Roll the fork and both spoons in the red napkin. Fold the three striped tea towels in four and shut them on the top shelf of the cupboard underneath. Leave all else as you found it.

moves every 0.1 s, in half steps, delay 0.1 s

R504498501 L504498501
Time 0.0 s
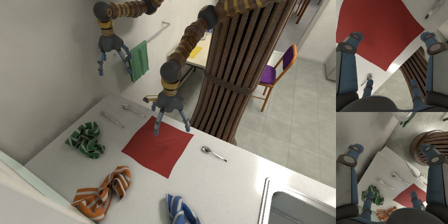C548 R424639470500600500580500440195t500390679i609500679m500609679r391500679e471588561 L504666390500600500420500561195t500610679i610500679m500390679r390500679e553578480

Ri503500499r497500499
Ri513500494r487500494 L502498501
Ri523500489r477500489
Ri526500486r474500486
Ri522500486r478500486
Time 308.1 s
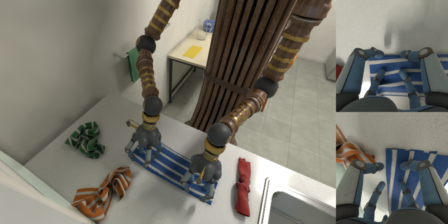C548 R472688347480591465593529522070t500455679i545500679m500545679r456500679e471611474 L533688312480592465407472478070t500545679i545500679m500456679r455500679e620632412

R494498487 L495498490
R494498487 L495498490
R495498490 L497500492
R496498494 L498500495
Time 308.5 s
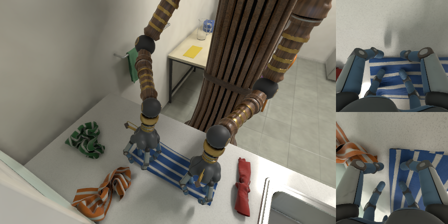C548 R471688344480592465593529522070t500455679i545500679m500545679r456500679e471610472 L532688310481592465407472478070t500545679i545500679m500456679r455500679e618631410

R499498497 L499498497
hold
R502498501
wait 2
R503482510t500502500i498500500m500498500r501500500 L507482505t500498500i498500500m500502500r502500500
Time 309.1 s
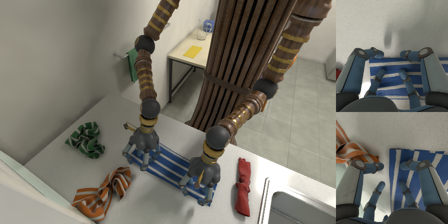C548 R470688343480591465593529522070t500455679i545500679m500545679r456500679e470609470 L531688309481592465407472478069t500545679i545500679m500456679r455500679e618631409

R505468521t500505499i493500498m500492498r506500498 L515468512t500495499i494500499m500507498r506500499
R508466540508500495500t500502500i498500500m500498500r501500500 L528464521508500497500t500498500i499500500m500501500r501500500
R511474556519500490500t500505499i492500498m500492498r508500498 L542472531516500491500t500495498i493500498m500508497r507500498
R512482569524500488500t500499501i502500501m500503501r498500501 L553478535522500487500t500501501i502500501m500498501r499500501
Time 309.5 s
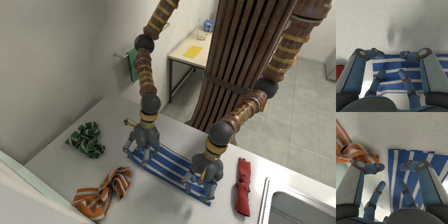C548 R471684347481592467594527522062t500459678i541500678m500540678r459500678e469609474 L534683311481592467406473478062t500541678i541500678m500460678r459500678e619632410

R515490579525500486500 L562484541525500484500
R517494584525500484500 L565486544527500485500t500503501
R518496582527500485500 L563488543527500485500
R515496572525500486500t500499500 L556490538525500486500r499500500
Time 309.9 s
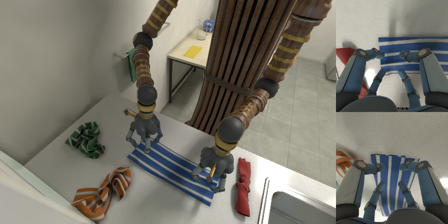C548 R474681364491598483596514526064t500458679i542500679m500542679r458500678e467609480 L547680321490598483404486474064t500542679i542500679m500458679r458500679e620632411

R513496563521500489500 L549492534519500488500
R510496551516500491500 L539494528514498490500
R508498540511500494500 L531496520511498494500
R507500522 L519498512506500496500
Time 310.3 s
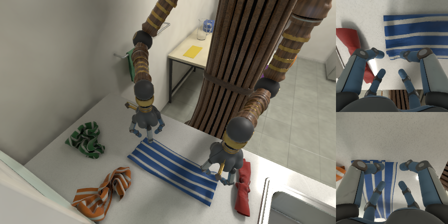C548 R477680378498600497596502527066t500457679i542500679m500543679r457500678e466609484 L557678329498600497404497473065t500543679i543500679m500458679r458500679e621632411

R503498508
hold
R502498501502500501500
hold
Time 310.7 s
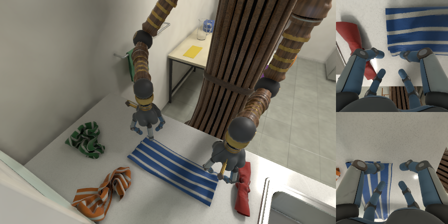C548 R477680381500600499596500527066t500457679i542500679m500543679r457500678e466609485 L560678330500600500404500473065t500543679i543500679m500458679r457500679e621632411

hold
R501506503 L502506505
R502512505 L505514508
R502520507 L506524511
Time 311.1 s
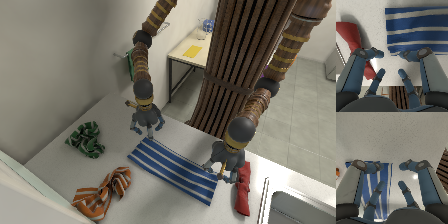C548 R477680381500600500596500527066t500457679i542500679m500543679r457500678e466609485 L559678330500600500404500473065t500543679i543500679m500458679r457500679e621632411

R502526507 L508532514
R503530510 L507534515
R503528510 L508534514500500500500
R502524505 L506532511
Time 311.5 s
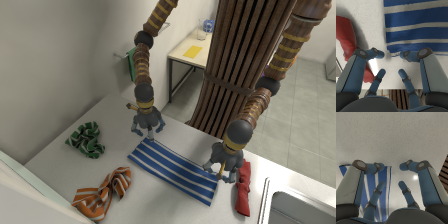C548 R477686382500600500596500527066t500457679i542500679m500543679r457500678e468611486 L561684332500600500404500473065t500543679i543500679m500458679r457500679e623632415

R501520503 L504526506
R503514503 L501518503
R504510501 L502512501
R502504501 L502506501
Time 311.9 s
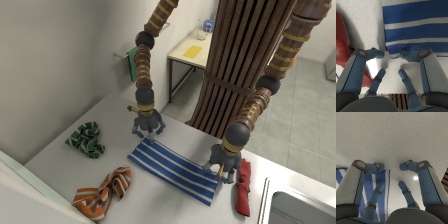C548 R477691383500600500596500527066t500457679i542500679m500543679r457500678e469612487 L561691334500600500404500473065t500543679i543500679m500458679r457500679e624632416

hold
hold
hold
R503500499t500505500i496500500m500496500r503500501 L500500500t500497501i496500500m500504500r504500500
R503500497t500506500i495500500m500495500r504500500 L497500501t500496501i495500500m500505500r505500500
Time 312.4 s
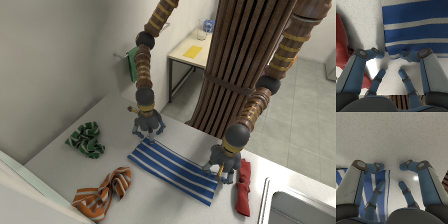C548 R478692383500600500596500527066t500457679i542500679m500543679r457500678e469612487 L561692334500600500404500473065t500542678i543500679m500458679r457500679e625632417

R502500494t500506500i495500500r504500500 L496500500i494500500m500505500r505500500
R502500494t500506500i495500500m500495500r505500500 L496502500t500495500i494500500m500505500r505500500
R504500495t500506500i495500500m500495500r505500500 L497502501t500495500i494500500m500505500r505500500
R504500495t500506500i495500500m500495500 L498502499t500495500i494500500m500505500r505500500
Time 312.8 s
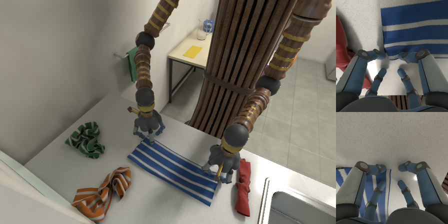C548 R478692382500600500596500527054t500464679i537500679m500538679r462500679e469611485 L560692334500600500404500473054t500537679i537500679m500463679r463500679e624632416

R504500495t500506500i495500500m499495500r505500500 L496502499t500495500i494500500m500505500r505500500
R504500495t500505500i495500500m499495500r505500500 L496502500t500496500i494500500m500505500r505500500
R505500493t500506500i495500500m499495500 L496500500t500496501i494500500m500506500r505500500
R505500493t500506500i495500500m500495500r505500500 L497500501t500496501i494500500m500506500r506500500
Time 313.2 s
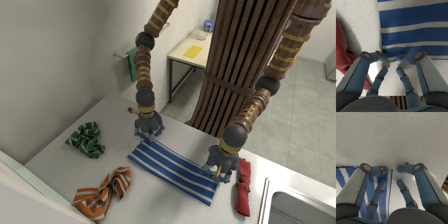C548 R478692381500600500596500527041t500472679i532500679m500532679r467500679e469611484 L559692333500600500404500473042t500530678i530500679m500469679r468500679e623632415

R504500495t500505500i495500500m500495500r504500500 L497502501t500496501i494500500m500506500r506500500
R504500495t500505500i495500500m500495500r504500500 L496502500t500495500i494500500m500506500r506500500
R504500495t500506500i495500500m500495500r505500500 L496502500t500495500i494500500m500506500r506500500
R504500495t500505500i495500500m500495500 L497502501t500495500i494500499m500506499r506500499
